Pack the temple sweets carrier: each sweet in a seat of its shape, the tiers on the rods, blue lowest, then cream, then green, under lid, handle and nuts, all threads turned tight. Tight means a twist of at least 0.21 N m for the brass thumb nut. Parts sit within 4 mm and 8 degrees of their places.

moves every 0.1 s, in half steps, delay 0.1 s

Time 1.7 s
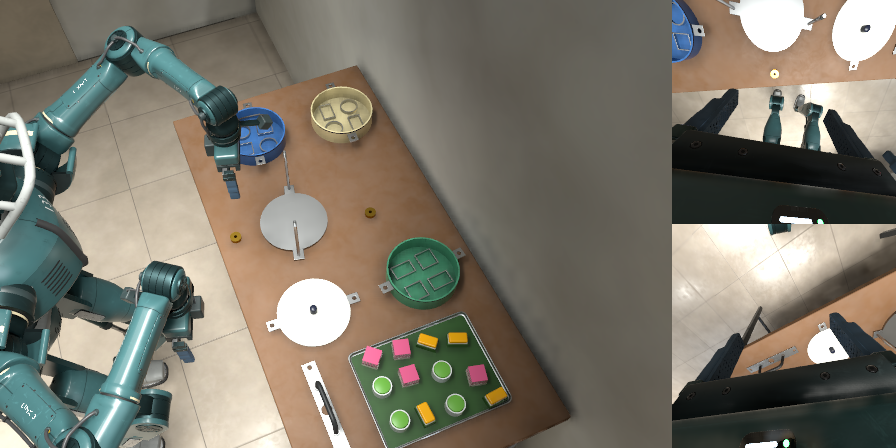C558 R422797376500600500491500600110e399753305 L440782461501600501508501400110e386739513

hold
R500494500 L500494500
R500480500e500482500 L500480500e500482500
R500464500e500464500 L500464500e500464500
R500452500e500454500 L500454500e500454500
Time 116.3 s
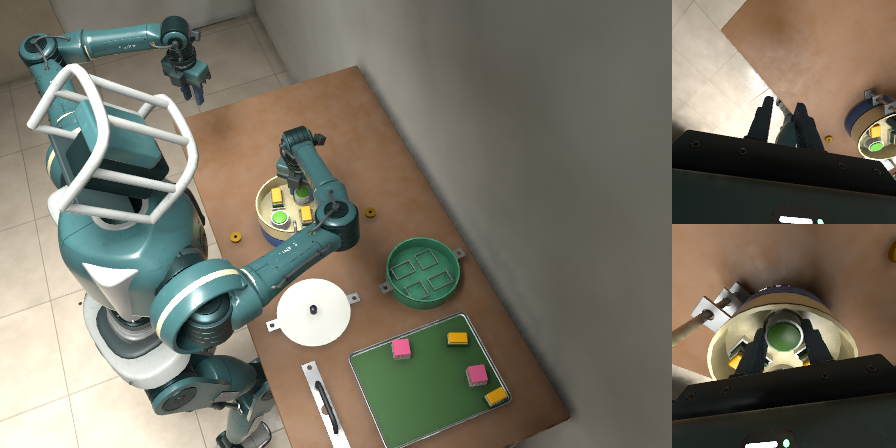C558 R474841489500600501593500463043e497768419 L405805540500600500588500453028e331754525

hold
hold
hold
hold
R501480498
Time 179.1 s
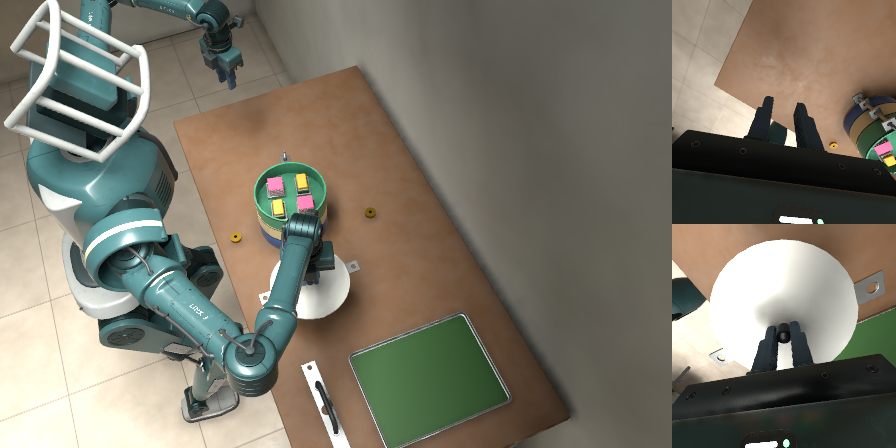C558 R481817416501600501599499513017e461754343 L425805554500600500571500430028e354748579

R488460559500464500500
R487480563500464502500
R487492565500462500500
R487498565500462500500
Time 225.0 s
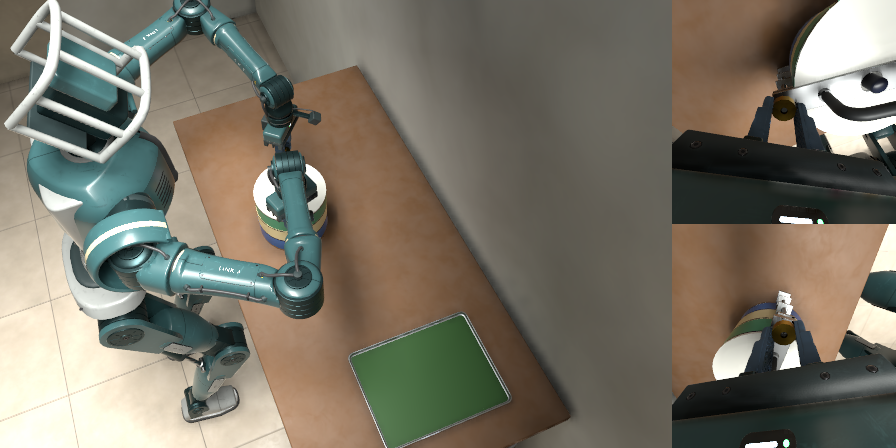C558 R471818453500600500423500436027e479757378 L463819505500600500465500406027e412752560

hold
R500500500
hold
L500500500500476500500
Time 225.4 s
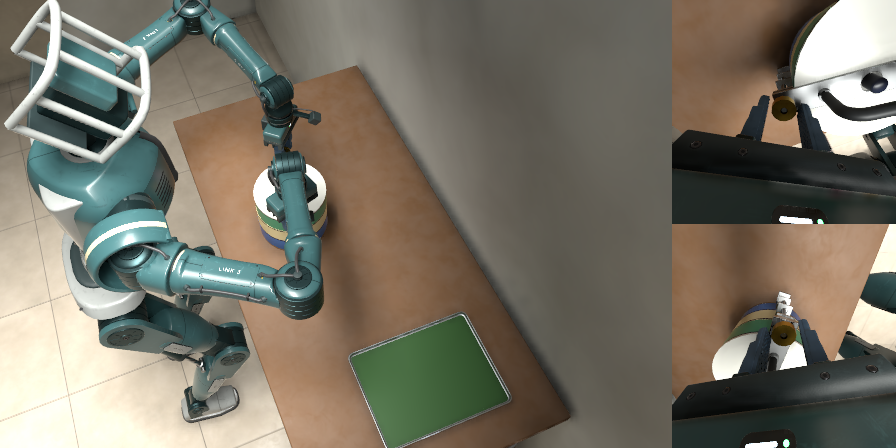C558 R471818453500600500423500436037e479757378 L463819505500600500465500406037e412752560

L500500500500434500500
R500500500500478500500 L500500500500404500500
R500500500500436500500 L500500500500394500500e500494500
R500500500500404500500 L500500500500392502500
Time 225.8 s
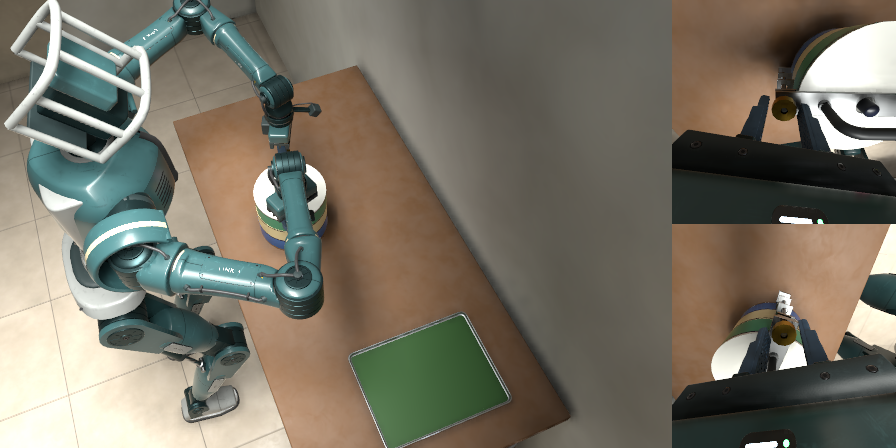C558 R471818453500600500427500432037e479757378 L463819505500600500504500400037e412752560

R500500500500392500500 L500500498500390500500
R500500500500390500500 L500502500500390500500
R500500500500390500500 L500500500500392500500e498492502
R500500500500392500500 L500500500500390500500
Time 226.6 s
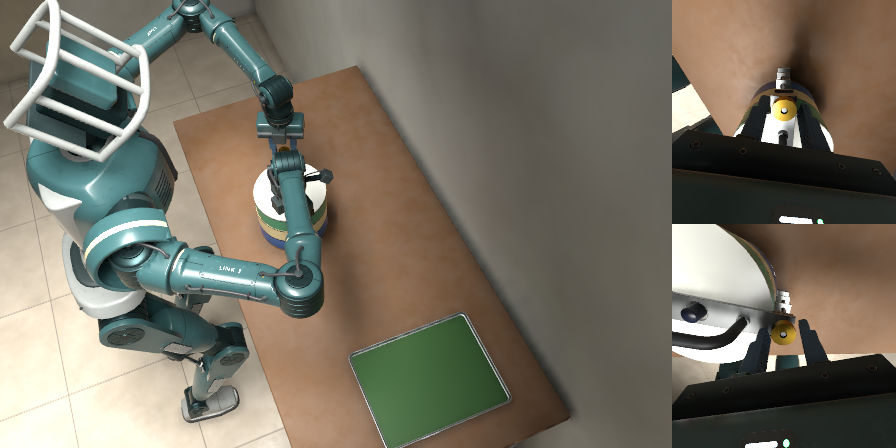C558 R471818453500600500564500423037e480757379 L463819505501600500600499504037e412750560

R500500500500392500500 L500500500500390500500
R500500500500392500500 L500500500500392500500
R502500500500392500500 L502500500500392500500e500488498
R500500500500390500500 L500500500500392500500
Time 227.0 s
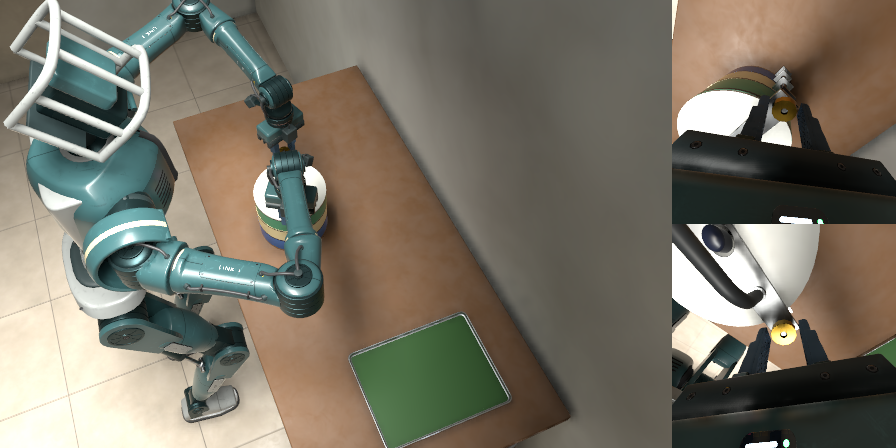C558 R471818453501600500600499491037e480757379 L463819505501600500568499573037e413749559

R500500500500390502500 L500500500500390502500
R500500500500392502500e500498500 L498500500500390502500
R500500500502392500500 L500500500500392500500
R500500500502392500500 L500500500500392500500
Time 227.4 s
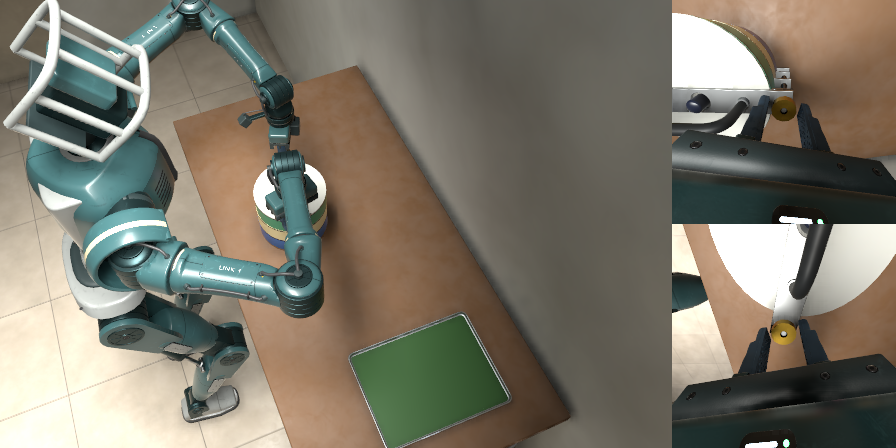C558 R471818453500600499577500564037e480757379 L463819505500600500496500600037e413747559

R500500500500390500500 L500500500500392500500
R500500500500390500500e500494502 L500500500500390500500e501488496
R500500500500392500500 L500500500500392502500
R500498500500392500500 L500498500500392502500
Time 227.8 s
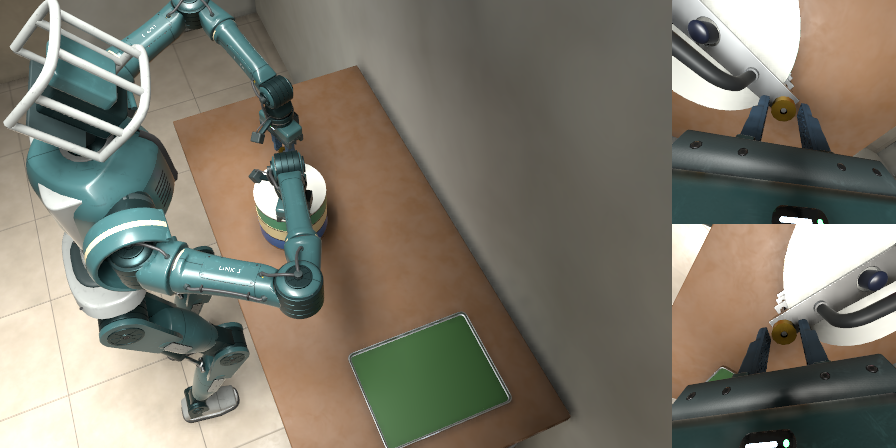C558 R471818453500600500508500600037e479757378 L463819505500600500427500568037e413746559

R500500500500392500500 L500500500500392502500
R500500500500392500500 L500500500502390500500
R500500500500392500500 L500500500502392500500
R500500500500390500500e500494500 L500500498500414500500e501486496
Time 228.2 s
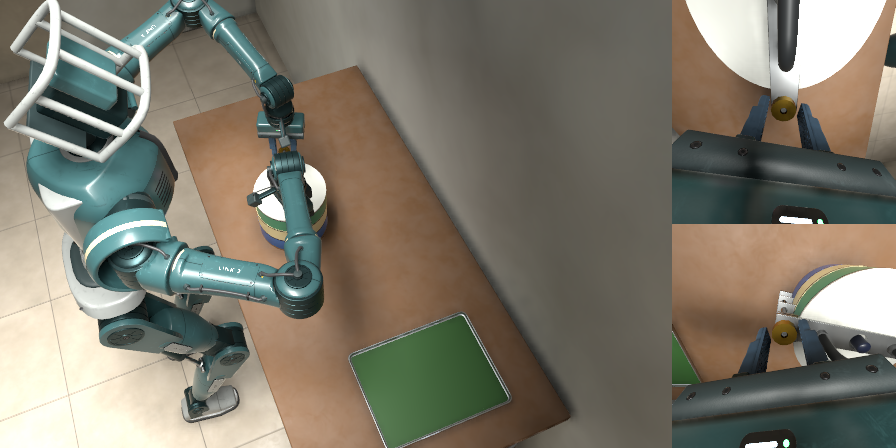C558 R471818453500600501436500577037e479757378 L463819505500600500400500496037e413745558

R500500500500390500500 L500500500500456500500
R500500500500414500500
R500500500500458500500 L500500500
hold
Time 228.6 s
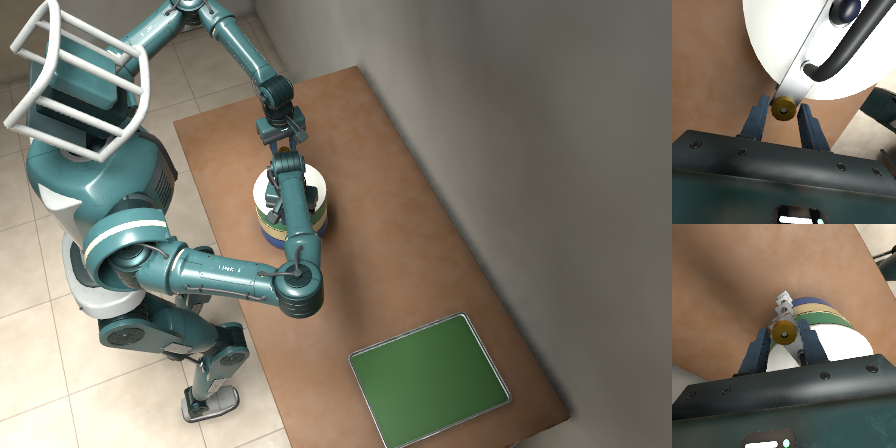C558 R471818453500600501401500514037e479756378 L463819505500600500409500458037e413743557

R500500500500500500500
hold
R500500500500500500486 L500500500500500500486
hold
hold
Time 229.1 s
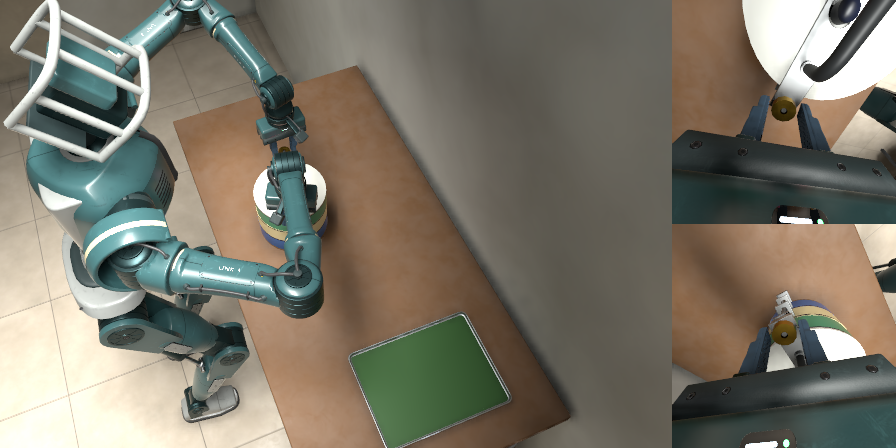C558 R471818453500600501400500509032e479756378 L463819505500600500409500459034e413743557

hold
hold
R500500500500500500495 L500500500500500500495
R500500500500524500500
R500500500500566500500
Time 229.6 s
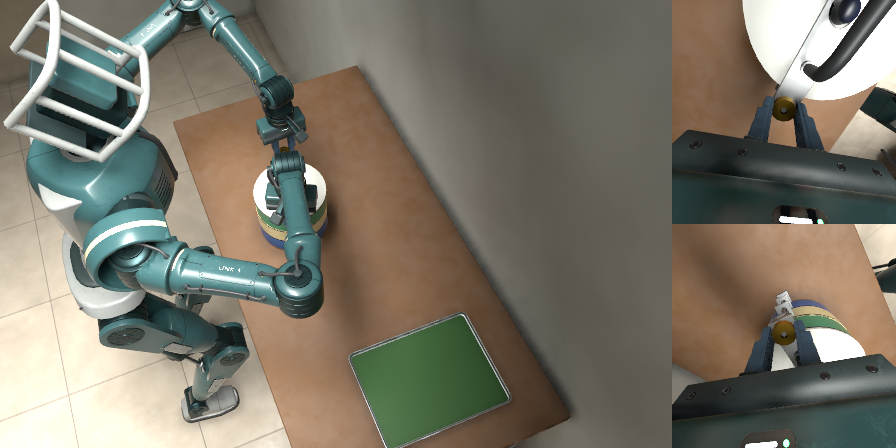C558 R471818453500600501401500510027e479756378 L463819505500600500409500459027e413743557

R502500500500596500500 L500500500500524500500
R502500500500606500500e500496502 L500500500500566500500
R502500500500608500500 L500500500498596500500
R502500500500608500500 L500500500498606500500
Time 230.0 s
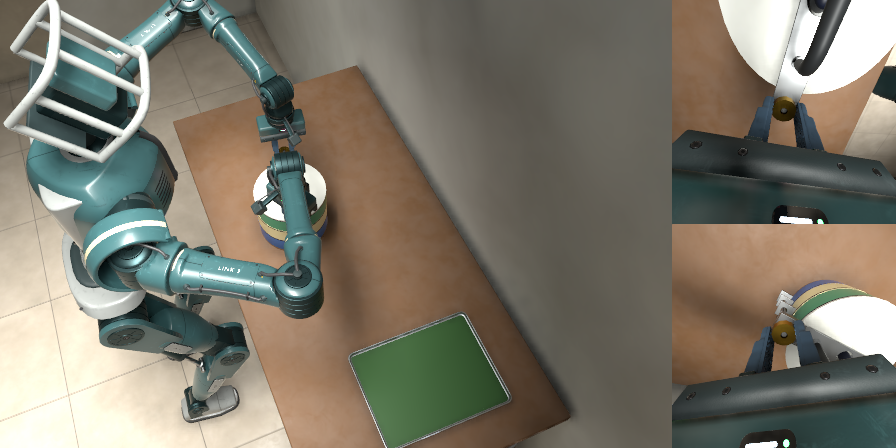C558 R471818453500600501429500570027e479756378 L463819505500600501401500488027e413744558

R502500500500610500500 L500500500500608500500
R502500500500610500500 L500500500500610500500
R502500498500608500500e500496502 L500500500500608500500e500502502
R502500498498608500500 L500500500500608498500
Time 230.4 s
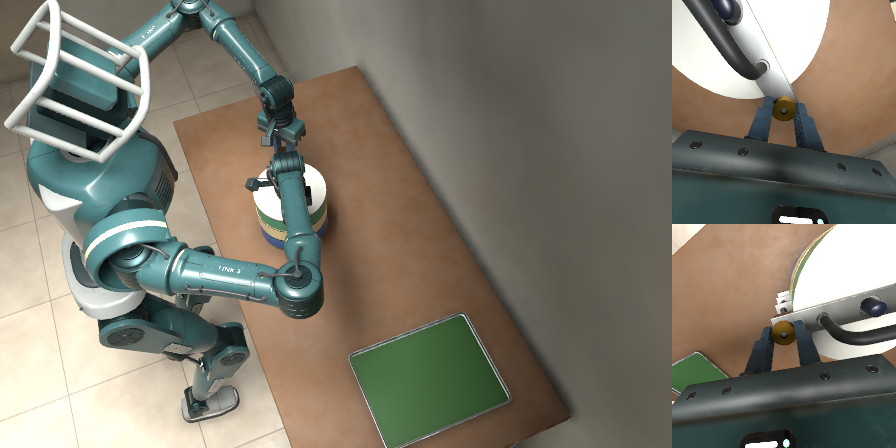C558 R471818453500600501499499600027e479757378 L463819505500600500421499561027e413746558

R502500498498610500500 L500500500500610498500
R502500498500610500500 L500500500500610500500
R502500498500608500500 L500500500500608500500
R502500498498608500500e502498502 L500500500498608500500
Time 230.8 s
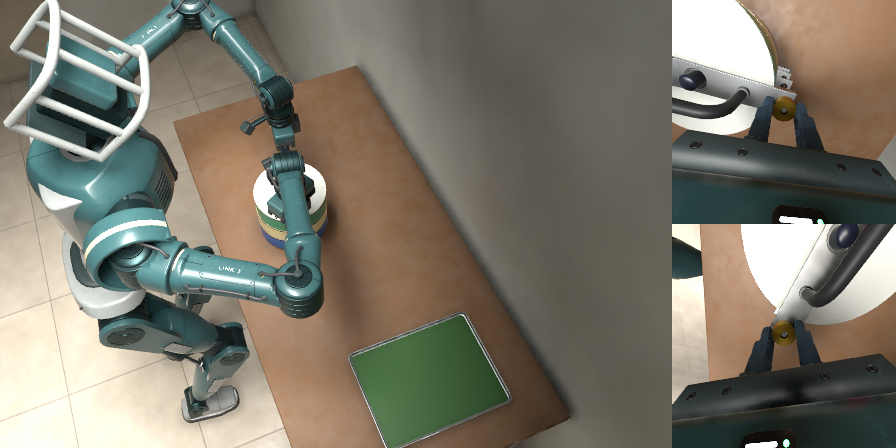C558 R471818453500600500570499571027e479757378 L463819505500600501487499599027e413747559

R502500498498610500500 L500500500498610500500
R502500498498610500500 L500500500500608500500
R500500498498610500500e500498500 L500500500500608500500e500506498
R500500498498608500500 L500500500498610500500
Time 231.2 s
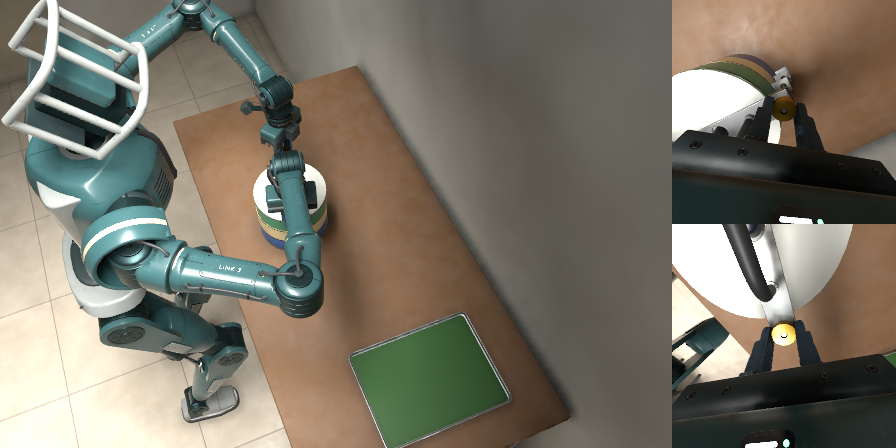C558 R471818453500600500600500501027e480757379 L463819505500600501561499579027e413748559

R500500498500608500500 L500500500498610500500
R500500498500610500500 L500500500500608500500
R500500498498610500500 L500500500500608498500
R500500498498608500500e500496502 L500500500498610500500e497502504
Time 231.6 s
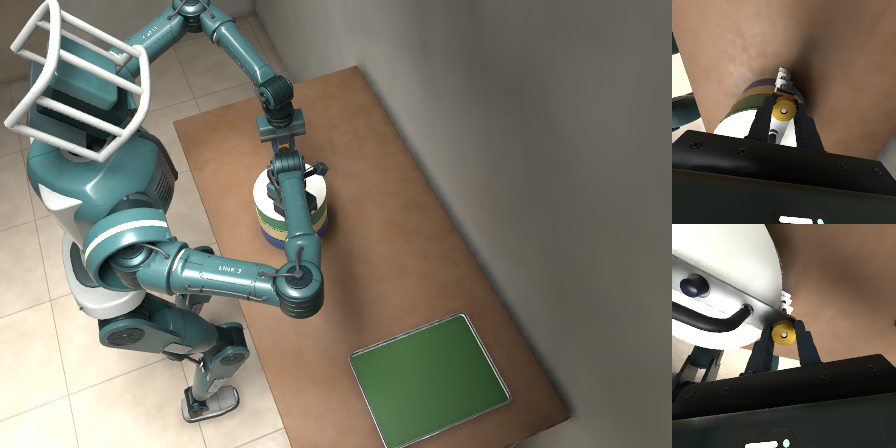C558 R471818453500600500571500430027e480757379 L463819505500600500599500513027e413750559

R500500498498608500500 L500500500500610500500
R500500498498608500500 L500500500500608498500
R500500498498610500500 L500500500500608498500
R500500498498610500500e500496502 L500500500500608500500
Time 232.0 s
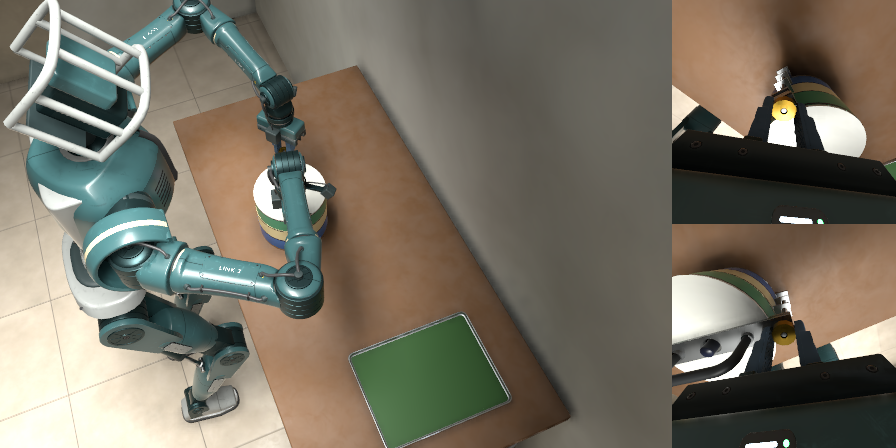C558 R471818453500600500501500400027e480757378 L463819505500600500579500439027e413751560

R500500500498610500500 L500500500500610500500
R500502500498608500500 L500500500498610500500
R500500500500584502500 L500500500498608500500
R500500500500544502500 L500500500500608500500e500500500
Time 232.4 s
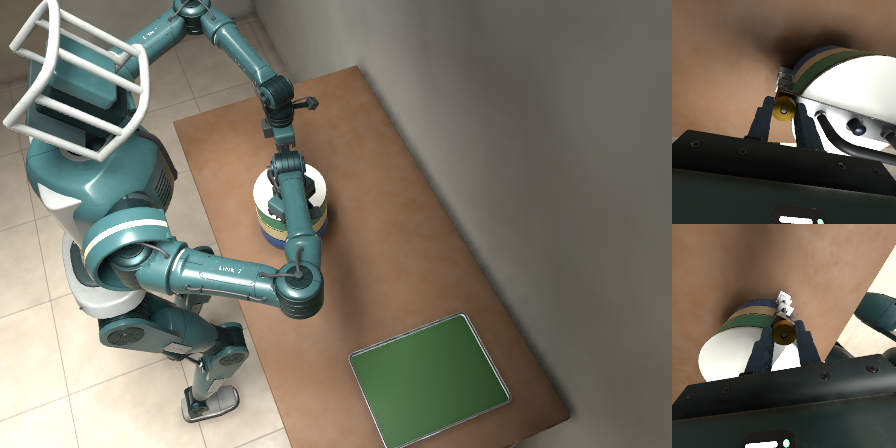C558 R471818453500600500431500427027e479757378 L463819505500600500513500401027e413752560

L500500500500586500500
L500500500500544500500
hold
hold
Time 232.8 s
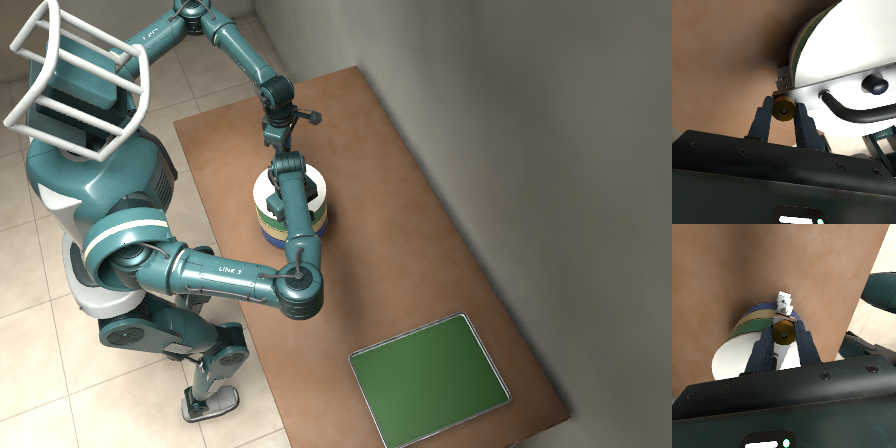C558 R471818453500600501423500436027e479758378 L463819505499600500465500406027e413752560

R500500500500500500510 L500500500500500500510
hold
hold
hold
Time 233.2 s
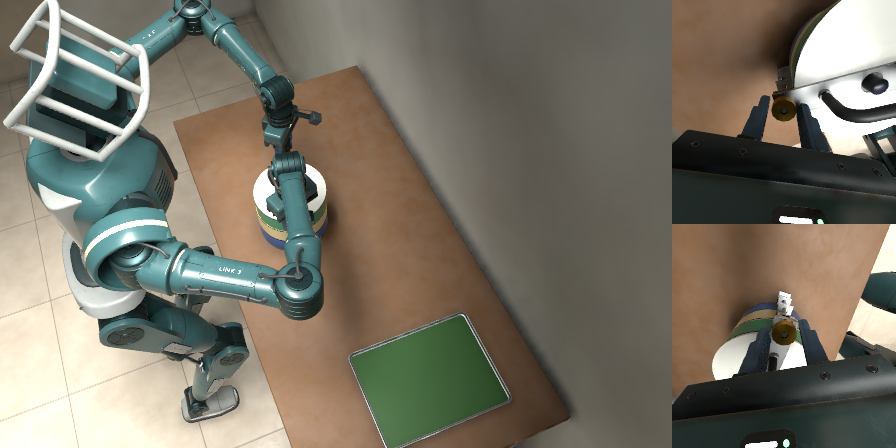C558 R471818453500600501423500436037e479758378 L463819505499600500465500406037e413752560

L500500500500492500500
L500500500500456500500
R500500500500492500500 L500500500500418500500
R500500500500456500500 L500500500500396500500e498494502
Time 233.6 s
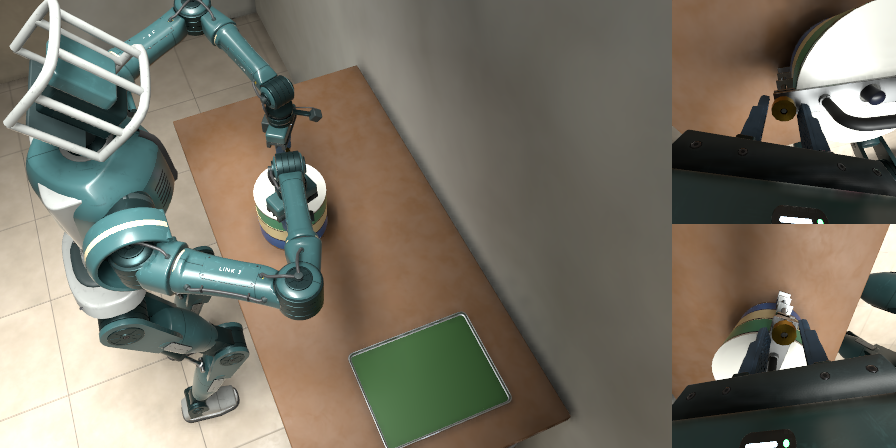C558 R471818453500600500424500435037e479758378 L463819505500600500485500401037e413752560

R500500500500416500500e500494500 L500500500500392500500
R500500500500396500500 L500500500500392500500
R500500500500392500500 L500500500500392500500e498494502
R500500500500392500500 L500500500500390500500
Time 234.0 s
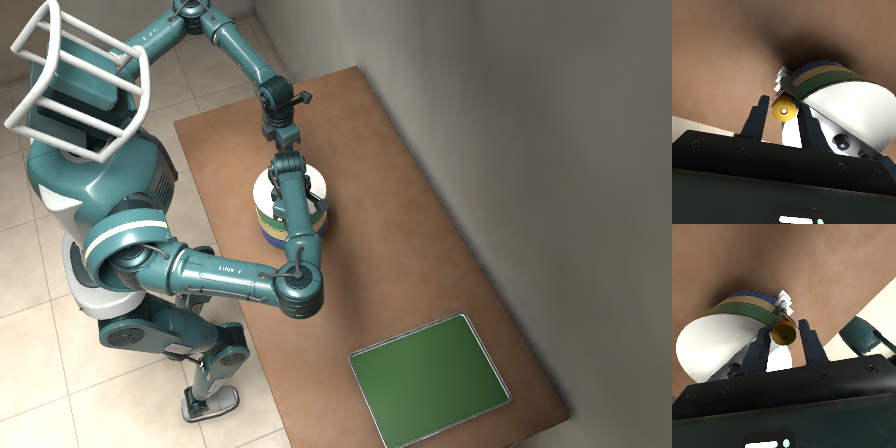C558 R471818453499600500473500404037e479757378 L463819505500600500559500419037e413752560

R500502500500392500500 L500500500500390500500
R500500500500392500500 L500500500500392500500
R500500500500392500500e500494500 L500500500500392500500e503492496
R500500500500390500500 L500500500500392500500
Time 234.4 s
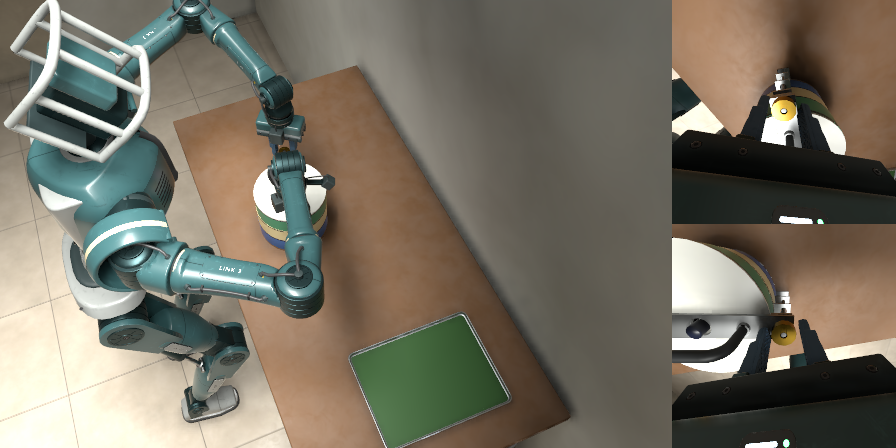C558 R471819453500600499548500412037e480758379 L463819505501600500599499484037e412751560

R500500500502390500500 L500500500500390500500
R500500500502392500500 L500500500500392500500
R502500500500392500500 L500500500500392502500e500490498
R500500500500392500500 L500500500500392500500
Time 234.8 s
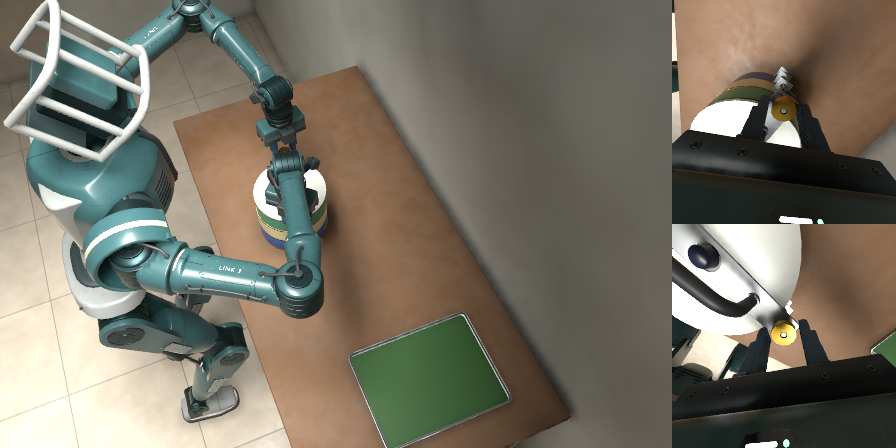C558 R471819453500600500596500472037e480757379 L463819505500600500581499559037e413750559

R500500500500390500500e500494500 L500500500500390500500
R500500500500390500500 L500500500500390500500
R500500500500392500500 L500500500500392500500
R500500500500392502500 L500500500500392500500
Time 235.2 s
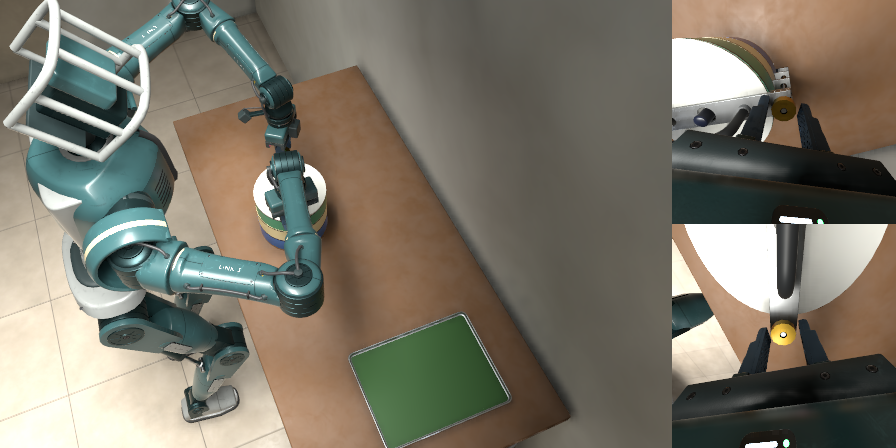C558 R471819453501600500587499549037e480756379 L463819505500600500515500599037e413748559

R500500500500392502500 L500500500500392502500
R500500500500392500500 L500500500500392502500
R500500500502390500500e498494498 L500500500500390500500e501486496
R500500500502390500500 L498500498502390500500
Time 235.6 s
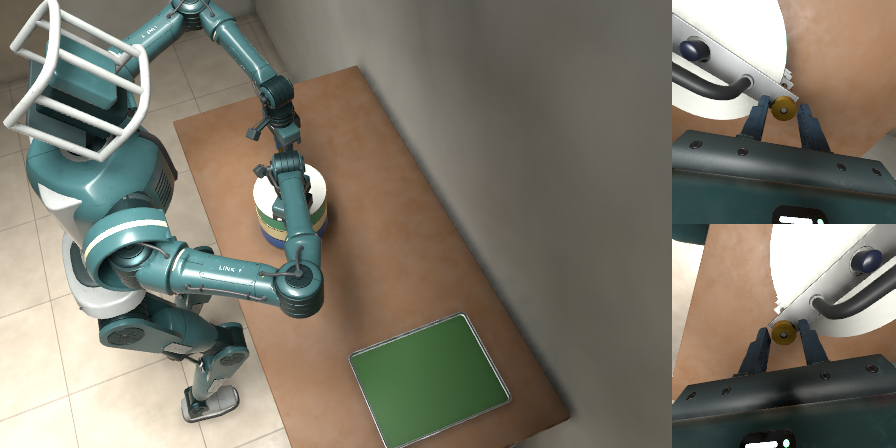C558 R471819453501600500528500596037e480757379 L463819505500600500441500581037e413748559

R500498500500392500500 L500500498500392500500
R500500500500392500500 L500500500500392502500
R500500500500392500500 L500500502500392502500
R500500500500390500500 L500500500500392500500
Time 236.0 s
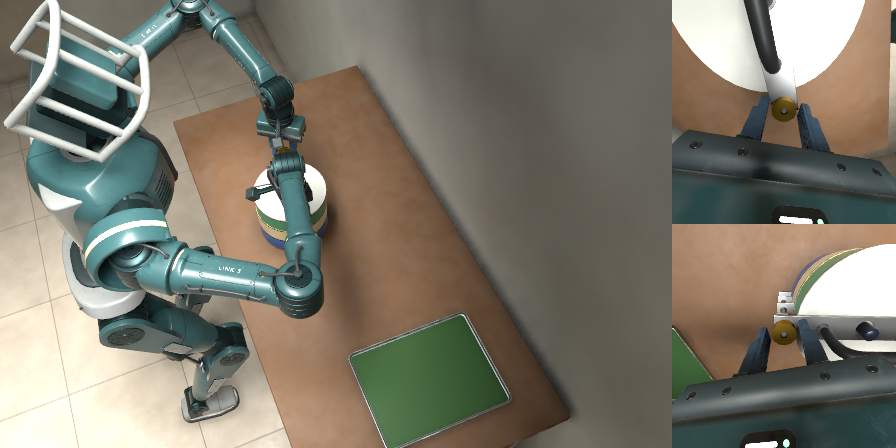C558 R471819453500600501452499587037e479757378 L463819505499600500401499516037e413746558

R500500500500390500500e500492500 L500500500500398500500
R500500500500392500500 L500500500500434500500e501488496
R500500500500400500500
R500500500500436500500 L500498500500496500500
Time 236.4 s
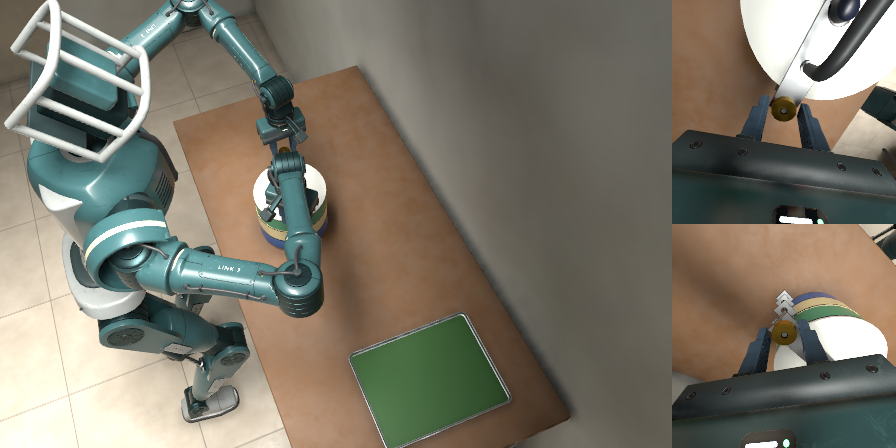C558 R471818453500600501404500528037e479756378 L463819505500600500409500459037e413744558

R500502500500474500500 L500500500
hold
hold
R500500500500500500486 L500500500500500500486
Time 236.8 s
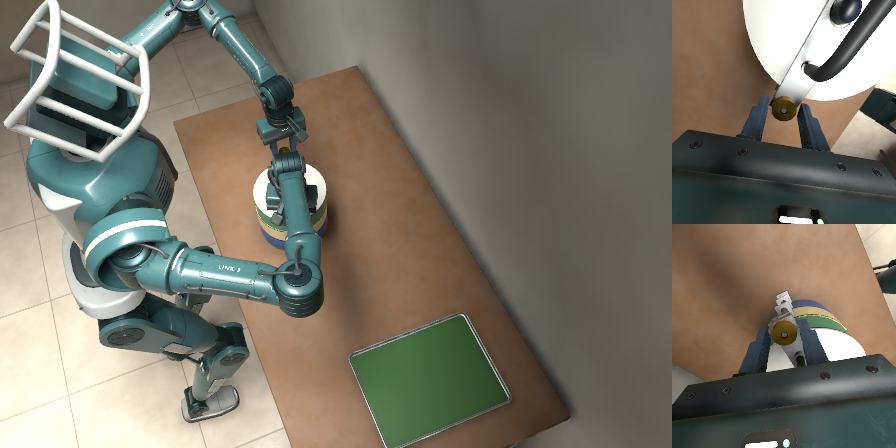C558 R471819453500600501400500508037e479756378 L463819505500600500409500458037e413743558

hold
hold
hold
R500500500500508500500
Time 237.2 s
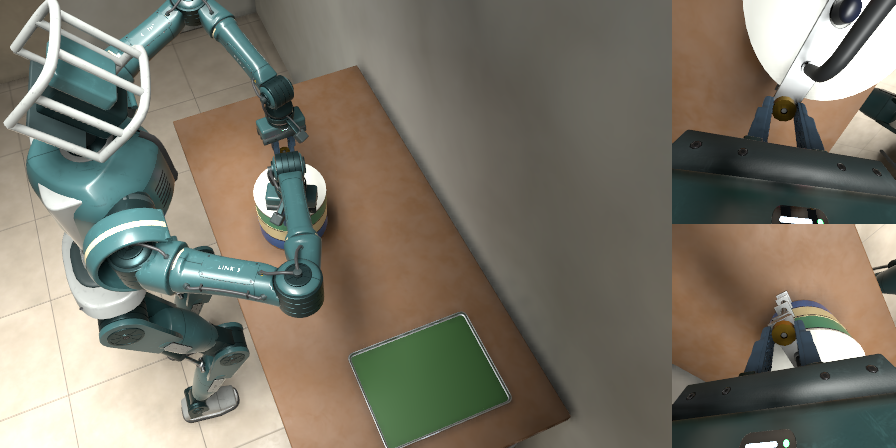C558 R471819453500600501400500508027e479756378 L463819505500600500409500458027e413743558

R500500500500544500495 L500500500500500500495
R500500500500584500500 L500500500500508500500
R500500500500604500500 L500500500500544500500
R502500500500608500500 L500500500500584500500
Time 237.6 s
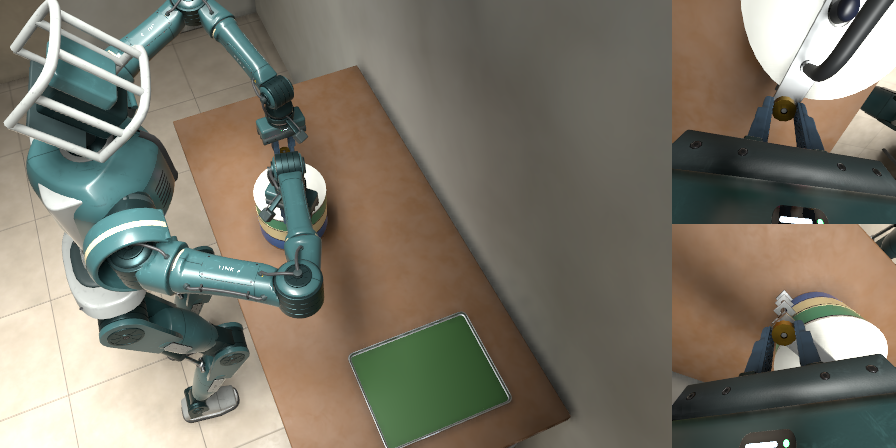C558 R471819453500600501411500546027e479756378 L463819505500600500407500463027e413744558

R502500500498610500500 L500500500500604500500
R502500500498610500500 L500500500500608500500
R502500500500608500500e500494502 L500500500500608500500
R502500498500610500500 L500500500500610498500
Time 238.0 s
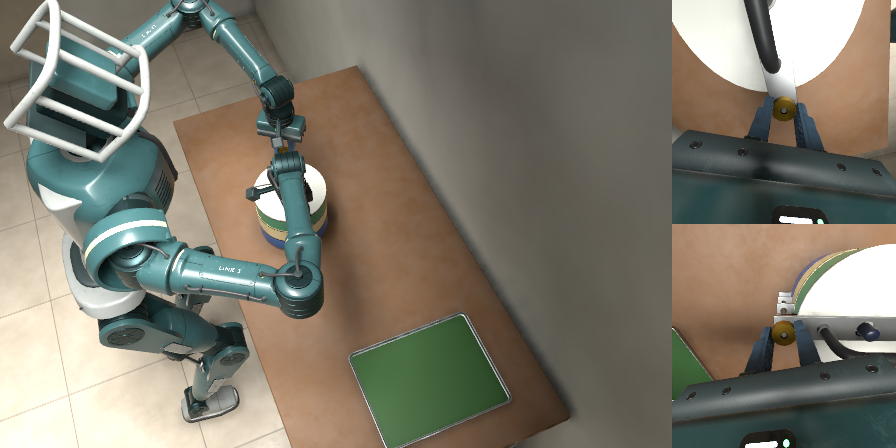C558 R471819453500600500470500595027e479757378 L463819505499600500406499535027e413746558

R502500498498610500500 L500500500500610498500
R502500498498610500500 L500500500500608500500e500504502
R502500498498608498500 L500500500500608500500
R502500498498608498500 L500500500498610500500
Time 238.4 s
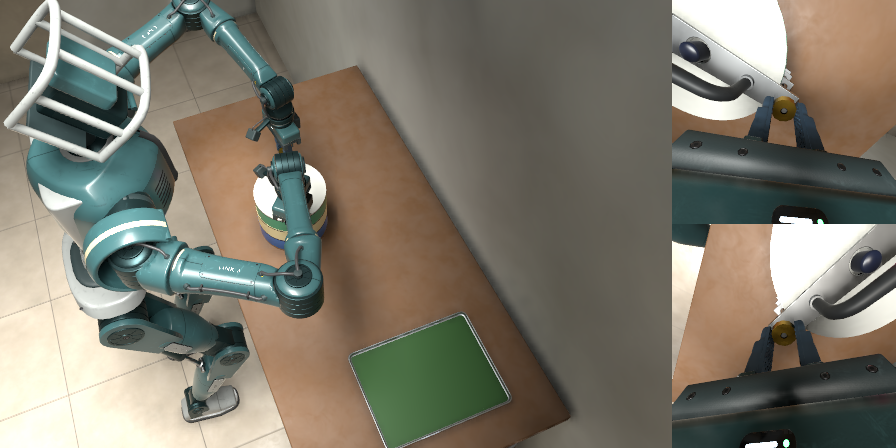C558 R471819453500600500547500589027e479757378 L463819505500600501458499591027e413747559

R502500498498608500500 L500500500498610500500e495502505
R500500498498610500500 L500500500498608500500
R500500498498610500500e500496500 L500500500500608500500
R500500498498610500500 L500500500500608498500
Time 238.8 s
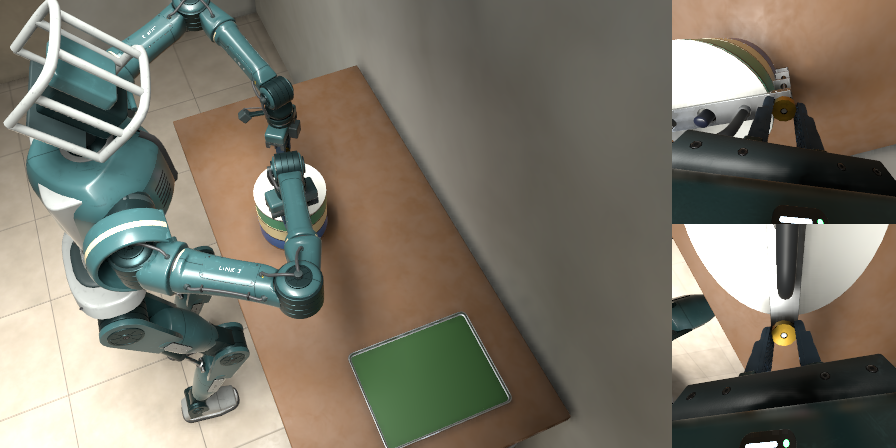C558 R471819453500600500595500530027e480757379 L463819505500600501535499594027e413748559

R500500498498608500500 L500502500498608500500e497502504
R500500498498608500500 L500502500498610500500
R500500498498610500500 L500502500500610500500
R500500498498610500500 L500502500500608500500
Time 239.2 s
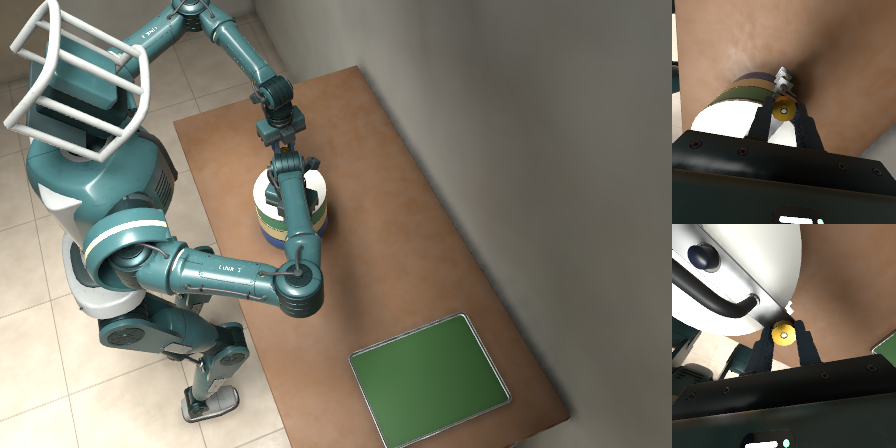C558 R471819453500600500589500454027e480757379 L463819505500600500591500541027e413749559

R500500498498610500500 L500502500500608500500
R500500498498608500500 L500502500500610500500
R500500498498608500500e500496500 L500502500498610500500e497504504
R500500498498610500500 L500502500498610500500
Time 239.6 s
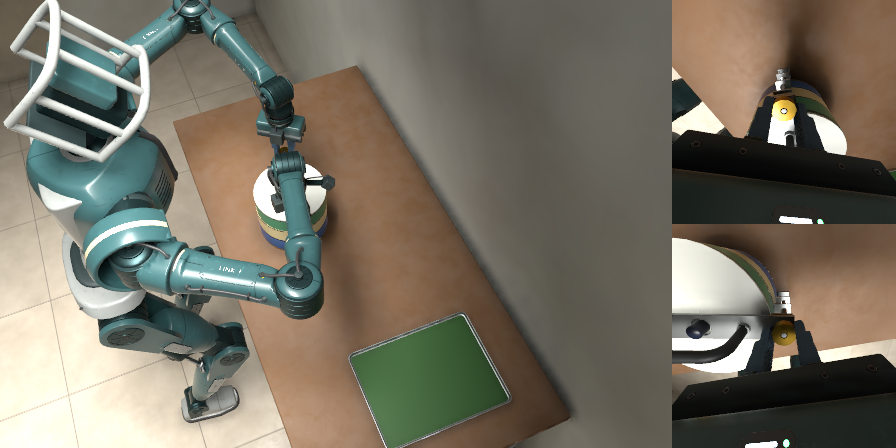C558 R471819453500600500530500405027e479758378 L463819505500600500594500465027e413751559

R500500498498610500500 L500502500498608498500
R500500498498610500500 L500502500500608498500
R500500498498610500500 L500502500500610498500
R500500498498602500500e500496502 L500502500500610500500e500500500
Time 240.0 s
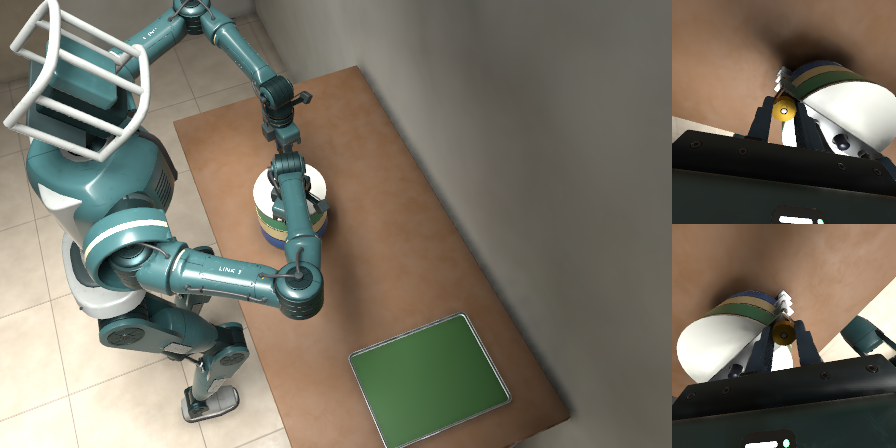C558 R471819453500600500453500412027e479758378 L463819505500600500542500409027e413752560

R500500500498564502500 L500502500500608500500
R500500500498526502500 L500502500500602500500
L500502500500566500500
R500500500500500500500
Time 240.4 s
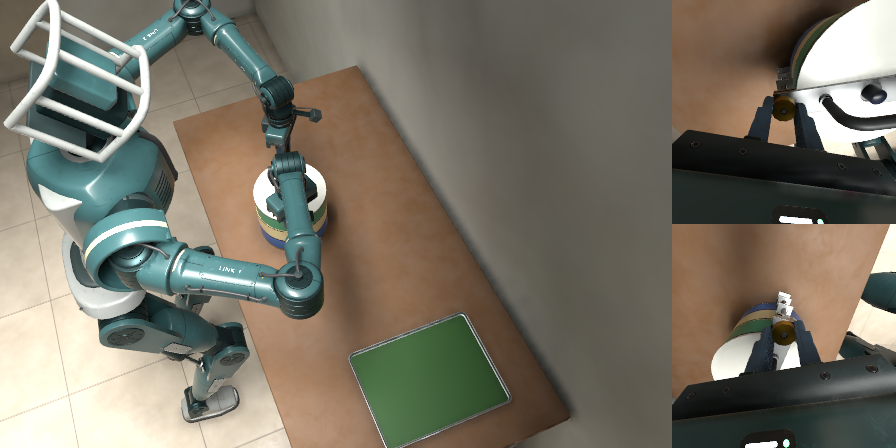C558 R471819453500600500423500436027e480758378 L463819505500600500469500405027e413752560

hold
hold
R500500500500500500510 L500502500500500500510
hold
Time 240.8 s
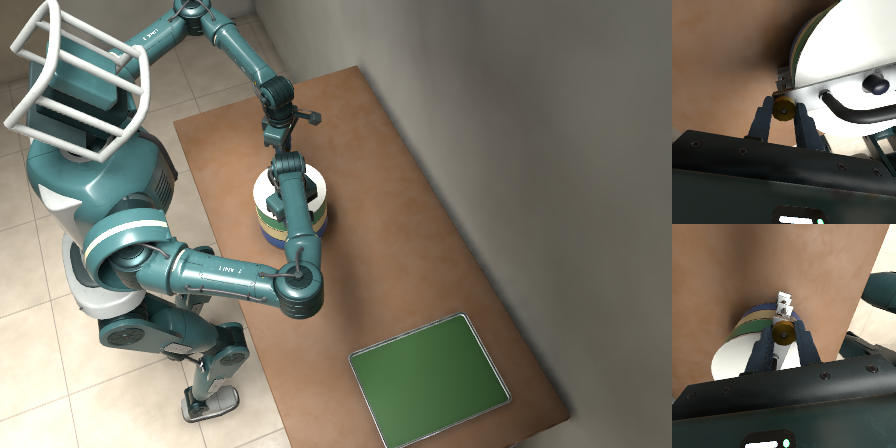C558 R471819453500600500423500436029e480758378 L463819505500600500465500406027e413753560

L500500500
hold
L500498500500476500500
L500500500500434500500
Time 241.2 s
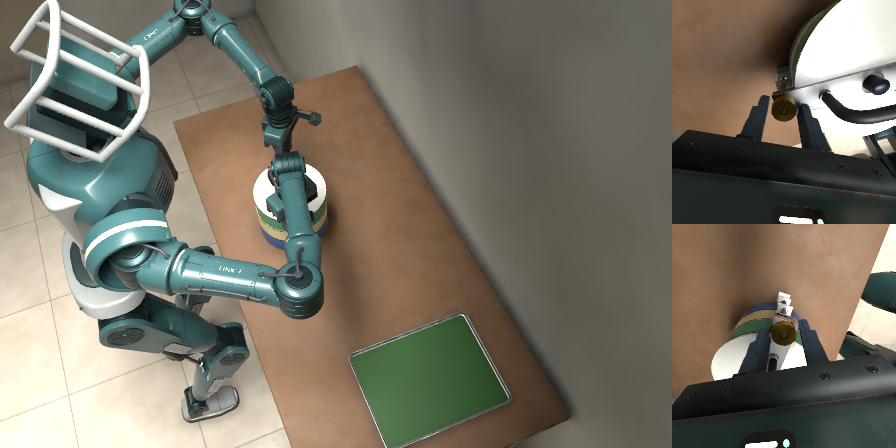C558 R471819453500600500423500436037e480758378 L463819505500600500467500406037e413753560

R500500500500476500500 L500500500500404500500e498492502
R500500500500434500500 L500500500500394500500
R500500500500402500500 L500498500500392500500
R500500500500392500500 L500500500500390500500
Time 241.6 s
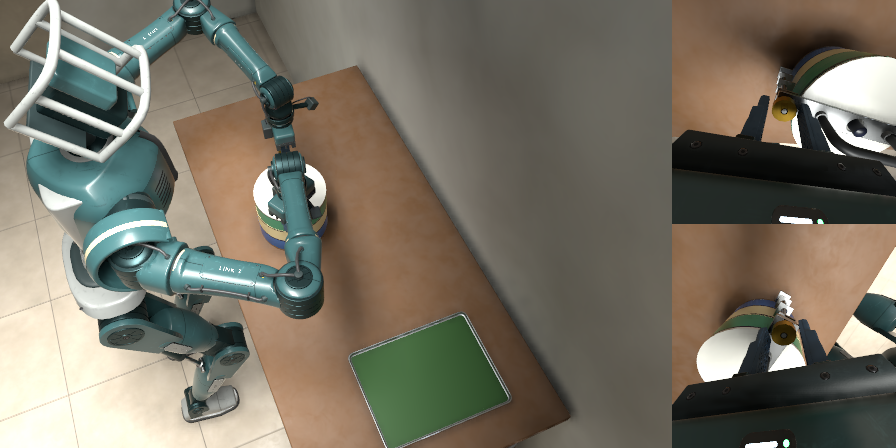C558 R471819453500600500446500416037e480758379 L463819505500600500533500406037e413752560

R500500500500392500500 L500500500500390500500
R500500500500392500500e500494500 L500500500500392500500e503492496
R500500500500392500500 L500500500500392500500
R500500500500390500500 L500500500500390500500
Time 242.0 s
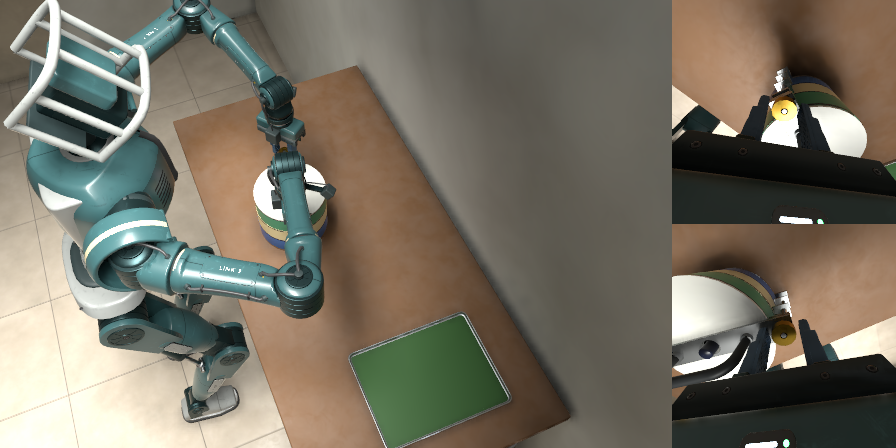C558 R471819453500600499520499402037e480758379 L463819505500600500590500456037e413751560

R500500500500390502500 L500500500500390500500
R500500500500392502500 L500500500500392500500e500492498
R500500500502392500500 L500498500500392500500
R500500500502390500500e500496498 L500498500500392500500
